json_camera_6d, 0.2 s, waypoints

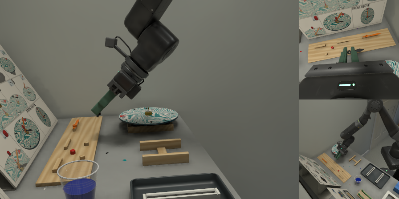R -130 22 724, -69 70 18, 3 -23 97, 11. Camera 275, -3 -97 -23
{"arm": {"position": [-0.130, 0.022, 0.724], "rotation": [-0.725, -0.675, -0.136, 0.027, -0.225, 0.974], "gripper": 0.011}}

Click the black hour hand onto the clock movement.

{"arm": {"position": [-0.087, 0.010, 0.769], "rotation": [-0.725, -0.675, -0.136, 0.027, -0.226, 0.974], "gripper": 0.000}}
